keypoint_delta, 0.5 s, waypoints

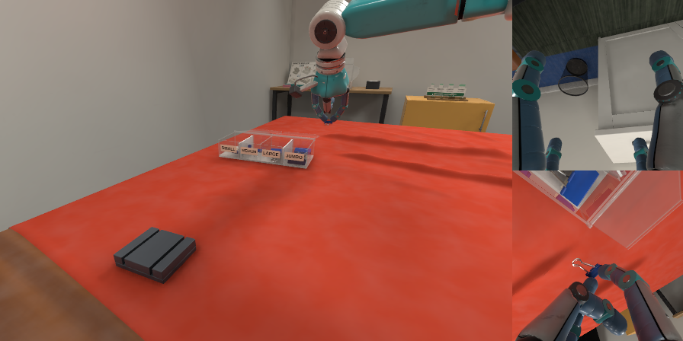R 183 107 633, 20 88 42, 36 -47 81, 63, tips 0 24 85, 10 0 126, 0 100 105, -9 0 125. L -480 47 3, -28 93 24, 4 26 -97, 126, tips 0 73 123, 73 0 123, 0 -73 123, -73 0 123. Base. Head -43 22. Camera 952, 0 37 93, 100 0 0

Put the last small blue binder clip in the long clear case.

R391505520494503500477497514t500500500i487500494m500500501r513500493 L499500500501500500501501500m500500500 B501500500 E502500
